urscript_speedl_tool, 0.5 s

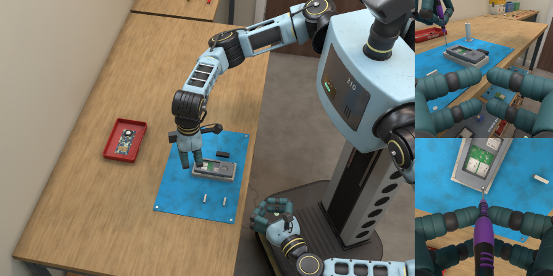R -51 1053 751, -2 100 -2, 22 -1 -97, 3, tips 18 -10 107, 19 9 107, -19 5 109, -19 -4 109. L 148 1059 615, -42 12 90, 91 0 42, 3, tips 19 10 109, 19 -10 109, -19 -10 109, -19 10 109. Base. Camera 1135, 0 79 62, 100 0 0

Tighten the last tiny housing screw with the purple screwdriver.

speedl(in_tool([0.018, 0.031, -0.005, -0.06, 0.02, -2.04]), a=5) # right
rq_move(255) # right
set_thumb([0.000, 0.000, 0.000]) # right
set_index([0.000, 0.000, 0.000]) # right
set_middle([0.000, 0.000, 0.000]) # right
set_ring([0.000, 0.000, 0.000]) # right
speedl(in_tool([0.000, 0.000, 0.000, 0.00, 0.00, 0.00]), a=5) # left
rq_move(248) # left
set_thumb([0.000, 0.000, 0.000]) # left
set_index([0.000, 0.000, 0.000]) # left
set_middle([0.000, 0.000, 0.000]) # left
set_ring([0.000, 0.000, 0.000]) # left
set_base([0.000, 0.000, 0.000])
